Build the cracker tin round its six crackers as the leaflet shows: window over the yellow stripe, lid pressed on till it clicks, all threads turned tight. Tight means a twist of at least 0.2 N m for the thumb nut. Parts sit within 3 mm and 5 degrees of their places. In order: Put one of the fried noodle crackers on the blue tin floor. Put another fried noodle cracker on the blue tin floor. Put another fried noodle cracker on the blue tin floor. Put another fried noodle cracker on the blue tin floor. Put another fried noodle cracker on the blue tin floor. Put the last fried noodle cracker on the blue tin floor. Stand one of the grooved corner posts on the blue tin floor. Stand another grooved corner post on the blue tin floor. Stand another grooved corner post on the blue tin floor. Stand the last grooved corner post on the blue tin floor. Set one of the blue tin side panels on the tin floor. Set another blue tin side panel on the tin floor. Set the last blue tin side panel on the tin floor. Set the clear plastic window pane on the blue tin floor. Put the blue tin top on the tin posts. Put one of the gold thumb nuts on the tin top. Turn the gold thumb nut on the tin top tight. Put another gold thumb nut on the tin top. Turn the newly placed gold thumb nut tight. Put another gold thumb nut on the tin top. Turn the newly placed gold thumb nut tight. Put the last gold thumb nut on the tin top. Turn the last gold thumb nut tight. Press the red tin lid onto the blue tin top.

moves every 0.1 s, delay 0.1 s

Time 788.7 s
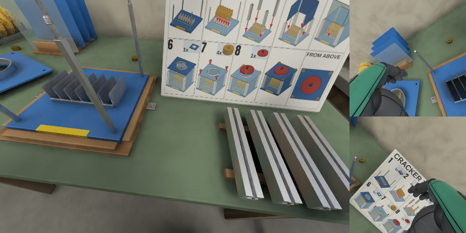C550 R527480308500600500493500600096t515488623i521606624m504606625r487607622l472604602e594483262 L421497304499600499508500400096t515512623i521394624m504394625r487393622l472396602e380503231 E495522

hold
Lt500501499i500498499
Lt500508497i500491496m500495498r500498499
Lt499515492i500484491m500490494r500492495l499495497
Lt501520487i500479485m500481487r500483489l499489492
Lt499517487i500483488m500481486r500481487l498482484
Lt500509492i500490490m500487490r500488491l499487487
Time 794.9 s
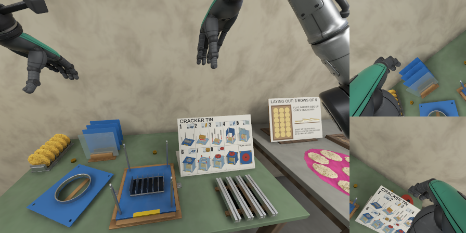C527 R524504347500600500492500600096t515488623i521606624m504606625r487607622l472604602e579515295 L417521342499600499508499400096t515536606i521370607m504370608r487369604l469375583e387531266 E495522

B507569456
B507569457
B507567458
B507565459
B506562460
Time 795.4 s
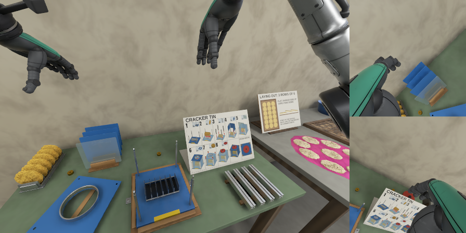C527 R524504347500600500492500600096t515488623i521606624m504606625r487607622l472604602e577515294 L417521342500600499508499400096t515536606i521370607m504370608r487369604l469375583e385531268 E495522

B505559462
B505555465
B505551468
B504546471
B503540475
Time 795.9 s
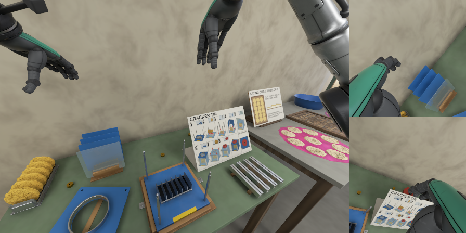C527 R524504347500600500492500600096t515488623i521606624m504606625r487607622l472604602e580515295 L417522342500600499508499400096t515536606i521370607m504370608r487369604l469375583e388531266 E495522

B503534479
B503528482
B502522486
B501515491
B500508495
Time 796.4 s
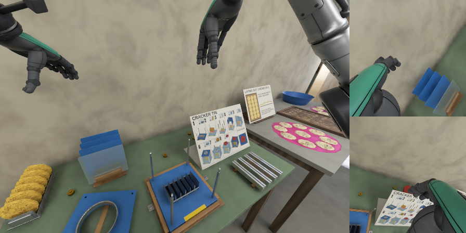C527 R523504347500600500492500600096t515488623i521606624m504606625r487607622l472604602e580515295 L417522342500600499508499400096t515536606i521370607m504370608r487369604l469375583e388531265 E495522

hold
hold
hold
hold
hold
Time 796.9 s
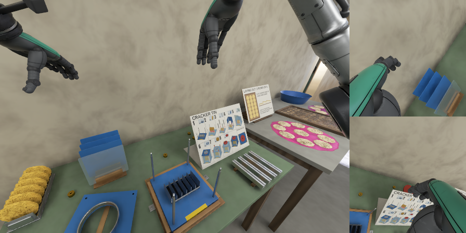C527 R524504347500600500493500600096t515488623i521606624m504606625r487607622l472604602e579515295 L417521342499600499508499400096t515536606i521370607m504370608r487369604l469375583e387531266 E495522

hold
hold
hold
E500503
E498521
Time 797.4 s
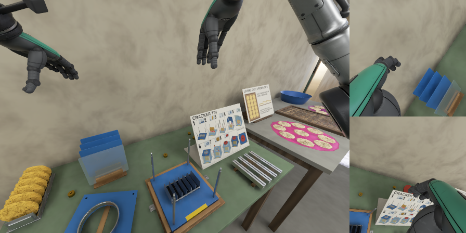C527 R524504347500600500492500600096t515488623i521606624m504606625r487607622l472604602e579515295 L417521342499600499508499400096t515536606i521370607m504370608r487369604l469375583e387531266 E495522

E496548
E494572
E493579
E494562
hold
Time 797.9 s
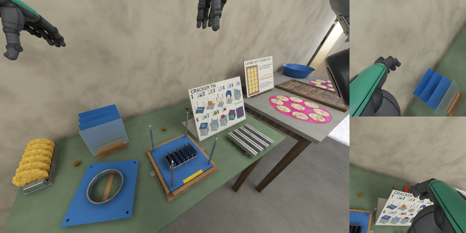C543 R521498350500600500490500599096t515488623i521606624m504606625r487607622l472604602e578510300 L415516343500600499510499401096t515536606i521370607m504370608r487369604l469375583e386525266 E494537

hold
hold
hold
hold
hold
L494510496500493500500t500499501i500501501m500501501r500501501l500501502
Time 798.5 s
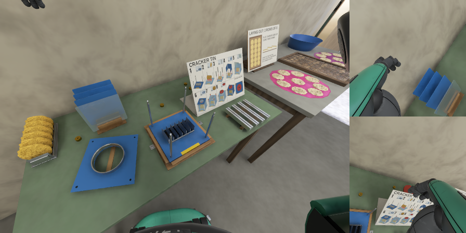C548 R519497351500600500489500599096t515488623i521606624m504606625r487607622l472604602e577508302 L413514343500600499511499401096t515536606i521370607m504370608r487369604l469375583e386524266 E493542

L486522491500485500500t500494506i500507506m500507506r500507506l502506507
L477535486500476500500t500488510i500512510m500512510r500512510l502510511
L472543483500471500500t500489509i500511509m500512509r500512509l502510510
L469548481500467500500t500491506i500512508m500512508r500512509l501510508
L468549481499466500500t500494503i500505503m500505503r500505503l500505504
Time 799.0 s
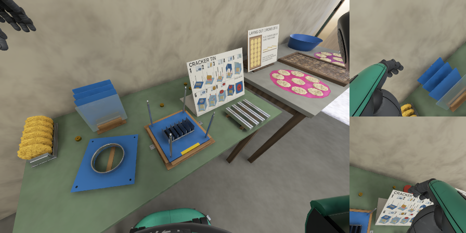C548 R519497351500600500489500599096t515488623i521606624m504606625r487607622l472604602e577508302 L402532337500600500550500413096t515524616i521383618m504383619r487383615l472387596e379531254 E493542

L469549481499466500500t500496502i500505503m500504503r500504503l500503502
L469550481499467500500t500496502r500502501
L469550481500467501500t500499501m500502501
L468549481500466501500t500489503i500510504m500506502
L468549481500466500500t500502499i500500501m500501500
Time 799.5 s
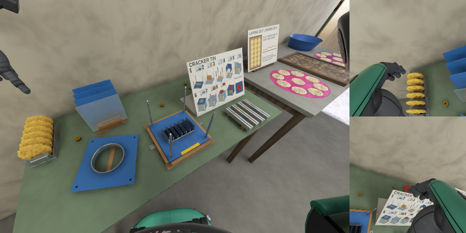C548 R519497351500600500489500599096t515488623i521606624m504606625r487607622l472604602e577508302 L388554328500600500587500450096t515519619i521389621m504388622r487387618l472390598e375536242 E493542

L469549480499466500500t500501500m500499500e497504487
L469550481499466500500i500495498
L468549481500466500500i500499499
L468549481500466500500
L469549481500466501500
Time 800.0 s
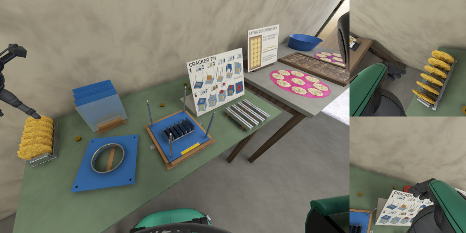C548 R519497351500600500489500599096t515488623i521606624m504606625r487607622l472604602e577508302 L370582317500600500599500513096t515518620i521388621m504388622r487387618l472390598e374539238 E493542

L470547482500468501500
L472544483500470500500
L478535486500476500500
L485524490500483500500
L492511495
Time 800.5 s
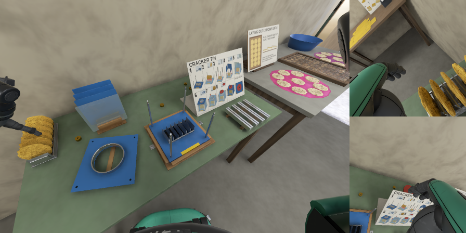C548 R519497351500600500489500599096t515488623i521606624m504606625r487607622l472604602e577508302 L358602310500600500583500556096t515518620i521388621m504388622r487387618l472390598e375545239 E493542

L497503498500497500500
hold
hold
hold
hold
L504510504500501500500
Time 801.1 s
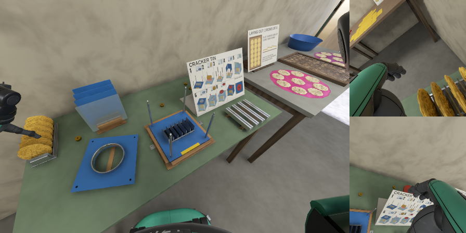C548 R519497351500600500489500599096t515488623i521606624m504606625r487607622l472604602e577508302 L357603309500600500581500558096t515518620i521388621m504388622r487387618l472390598e375545239 E493542

L507521507500502500500
L507531506
L503533503500501501500
L501531501
L500525500e503506504
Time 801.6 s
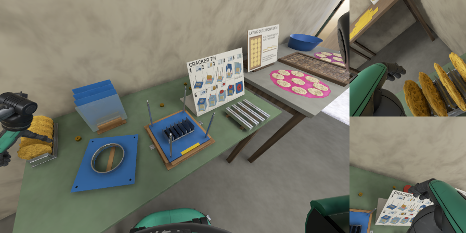C548 R519497351500600500489500599096t515488623i521606624m504606625r487607622l472604602e577508302 L359618311500600500583501556096t515518620i521388621m504388622r487387618l472390598e377550242 E493542

L500514500e501501503
hold
hold
hold
hold
L500500499t500494503i500506503m500506503r500505503l500506504
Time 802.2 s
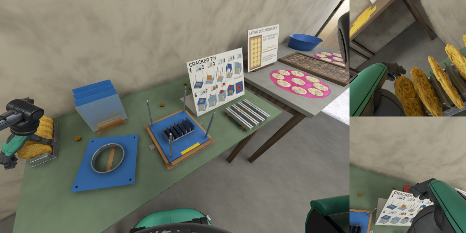C548 R519497351500600500489500599096t515488623i521606624m504606625r487607622l472604602e577508302 L359620312499600500583500556096t515518620i521388621m504388622r487387618l472390598e378551243 E493542

Lt500489504i500511504m500511503r500511504l500510507
Lt500488504i500512504m500512503r500512503l500510506
Lt500490502i500509502m500511501r500511501l501507504
Lt500506498i500503501m500505500r500505500l501505502
Lt500506498i500503501m500499500r500505500l500502501
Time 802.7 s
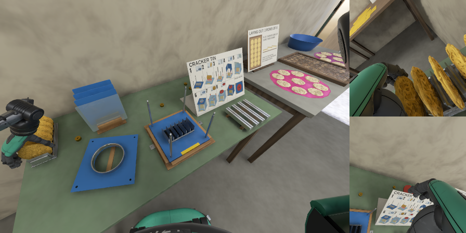C548 R519497351500600500489500599096t515488623i521606624m504606625r487607622l472604602e577508302 L359620311499600500583500556095t515510623i521398625m504403625r487402622l472402605e377551243 E493542

Lt501500500i500505501m500499500r500504500l500503502
Lt500492502i500507501m500501500r500502500l500500501
Lt500488503i500508501m500503500r500502500l500502501
Lt500490502
Lt500486504i499514501m500507500r500506500l500505502
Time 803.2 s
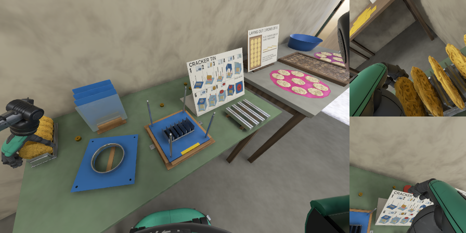C548 R519497351500600500489500599096t515488623i521606624m504606625r487607622l472604602e577508302 L359620311499600500583500556094t515511623i521401625m504404625r488406622l473406608e377551243 E493542

Lr500507500l500504501
hold
Lt501486504
hold
hold
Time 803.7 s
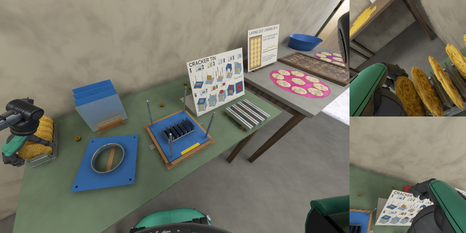C548 R519497351500600500489500599096t515488623i521606624m504606625r487607622l472604602e577508302 L359620311499600500583500556091t514511623i521400624m504410625r488413622l473414610e377550243 E493542

L499499500
L499496500
L500488500
L501476500t501489503
L501460500
L500446500
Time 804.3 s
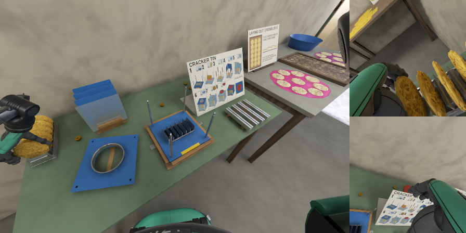C548 R519497351500600500489500599096t515488623i521606624m504606625r487607622l472604602e577508302 L359611312499600500583501557092t515511623i521400624m504410625r488413622l473414610e376548242 E493542

L501443499
L504452500500501499500e497485499
L506461501500502499500e497479502
L507466502e497470503
L515467504500504500500e498468504
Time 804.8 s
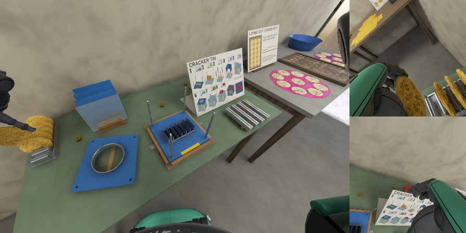C548 R519497351500600500489500599096t515488623i521606624m504606625r487607622l472604602e577508302 L361586312500600500584500555092t515511623i521400624m504410625r488413622l473414610e375538241 E493542

L526469507500507500500e500469506
L536471509500510500500e502470509
L547478512500513500500e504475513
L558486514499516500500e507481520
L564494516499518500500t500489503i500517502e510488526
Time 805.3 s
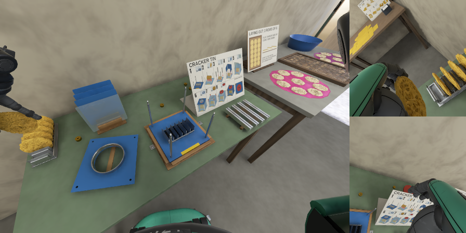C548 R519497351500600500489500599096t515488623i521606624m504606625r487607622l472604602e577508302 L380576317499600500592501539091t515511623i521399624m504410625r488413622l473414610e376524246 E493542

L566496518500519499500e512488528
Re500499500 L567497518500519499500e517480531
L567496518500519499500e523469533
L567496517500519500500e527472535
L567497517500519500500e531473534
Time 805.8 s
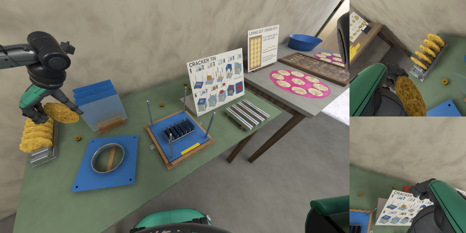C548 R519496351500600500489500599096t515488623i521606624m504606625r487607622l472604602e577508302 L417574326499600500600501503092t515511623i522400624m504410625r488413622l473413610e386513262 E493542

L567496517500519499500e533478533
L565496517500518499500e535484532
L566496517500519499500e536491531
L566497517500519499500
L566497517500519499500
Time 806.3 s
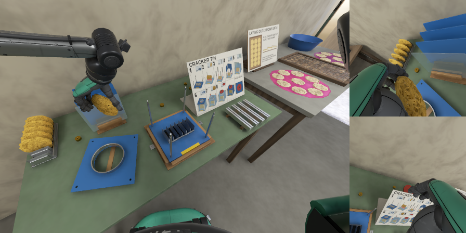C548 R519497351500600500489500599096t515488623i521606624m504606625r487607622l472604602e577508302 L447573333499600500597501474092t515511623i522400624m504410625r488413622l473413610e404506278 E493542

L566498517501518499500t502489503i498517502
L566497517501519500500e545496522
L566496517501519500500
L566496517501519499500
L566497517500519499500
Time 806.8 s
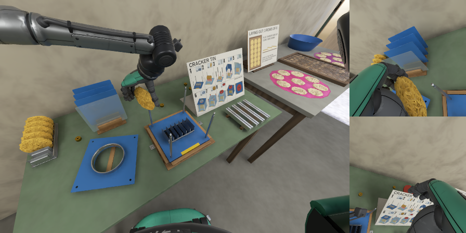C548 R519497351500600500489500599096t515488623i521606624m504606625r487607622l472604602e577508302 L483572342499600500582501442092t516512623i521400624m504410625r488413622l473413610e427506290 E493542

L565497517500519499500e548505511
L565497518501519499500e548507508
L564504518501518499500t499488503i500516502e545521509
L560514516501517499500e543538510
L544532513501512500500e531551508
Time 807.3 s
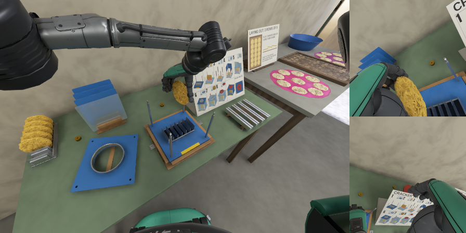C548 R519496351500600500489500599096t515488623i521606624m504606625r487607622l472604602e576508302 L515574350499600500560500420091t515511623i521400624m504410625r488413622l473413610e451514294 E493542

L525547509501507500500e518554505
L509547505501503499500e506546503
L501535502e499534501
L498518501e497520500
L498507500
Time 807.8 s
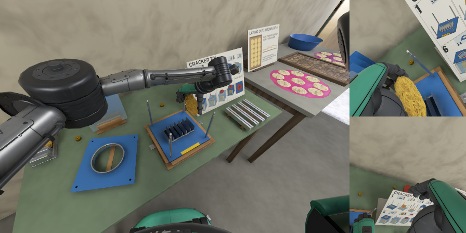C548 R519497351500600500489500599096t515488623i521606624m504606625r487607622l472604602e577508302 L520591351500600500556500417091t514511623i521401624m504410625r488413622l473412610e456534295 E493542

hold
hold
hold
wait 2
L499499500
hold
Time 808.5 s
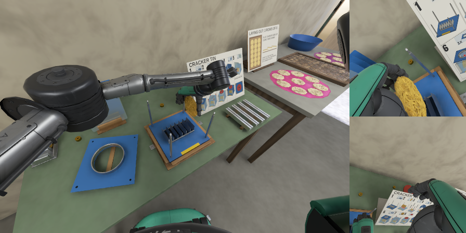C548 R519497351500600500489500599096t515488623i521606624m504606625r487607622l472604602e577508302 L519591351500600501556501417091t514511623i521401624m504410625r488413622l473412610e455535296 E493542

hold
hold
L500512498e502513500
L500526497500499501500e502522498
L499539497e503529496
L499542499e504530494
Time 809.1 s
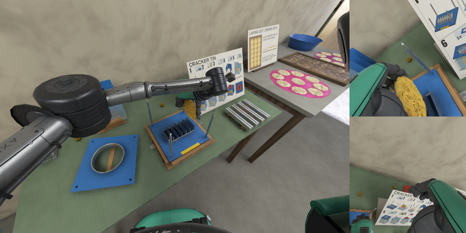C548 R519497351500600500489500599096t515488623i521606624m504606625r487607622l472604602e577508302 L519600351499600500557501418091t514511623i521401624m504410625r488413622l473412610e456541295 E493542

L499537499e505526495
L500529499500500500500t502489503e504523494
L499522500e503520495
L500518500
L500511500
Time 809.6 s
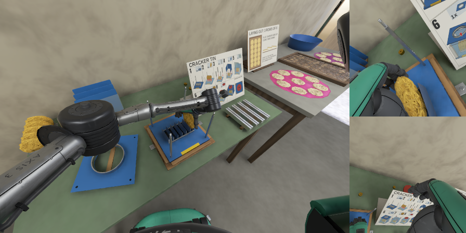C548 R519497351500600500489500599096t515488623i521606624m504606625r487607622l472604602e577508302 L519614351499600500557501418092t516512623i521401624m504410625r488413622l473412609e458553292 E493542

L500504500
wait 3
Lt500494502i500508501l500499500
Lt499500500i500501500l500499500
Lt500501500i500499500m500499500r500499500
Lt500501499i500499500m500498500r500498500l500499500
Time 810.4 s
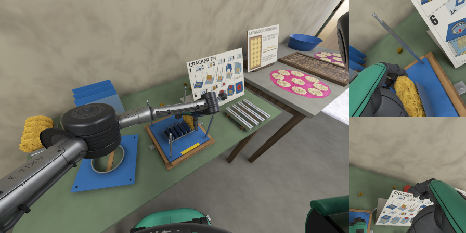C548 R519497351500600500489500599096t515488623i521606624m504606625r487607622l472604602e577508302 L519615351499600500557501418095t515514623i522398624m504409625r488412622l473411609e458553292 E493542

Lt501501499i500498500m500497500r500497500l500498499
Lt500503498i500498500m500496500r500496500l500497499
Lt500508495i500490497m500487500r500487500l499489495
Lt499509494i500490496m500481496r500480498l499483492
Lt499506497i500493497m500484496r500481496l500487493
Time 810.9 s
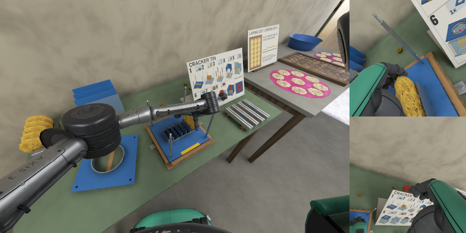C548 R519497351500600500489500599096t515488623i521606624m504606625r487607622l472604602e577508302 L519615351499600500557501418096t515522617i522389621m504393624r487394621l472399604e458553292 E493542

Lt500501500l500490494
Lt500498502l500496497
Lt500496502l499496497
L500495500t501497501
L500487500t501498501
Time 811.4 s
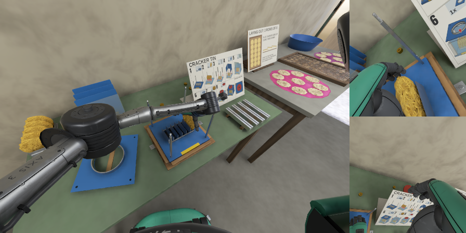C548 R519497351500600500489500599096t515488623i521606624m504606625r487607622l472604602e577508302 L519615351499600500557501418096t515519619i522388621m504388622r487387618l473395602e458553292 E493542

L500472501t500499500
L500457500
L500444500l499496497
L500436500e496462508
L497433499500499500500e494451508
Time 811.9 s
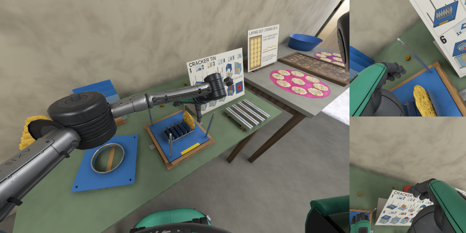C548 R519497351500600500489500599096t515488623i521606624m504606625r487607622l472604602e577508302 L519589351499600501557501418096t515518619i522388621m504388622r487387618l473394601e455543295 E493542

L490434497500497500500e489446505
L474448494499493500500l499496497e478457502
L454469491499488500500e464465500
L440492488499484500500e453472497
L434506487500482500500e450479494
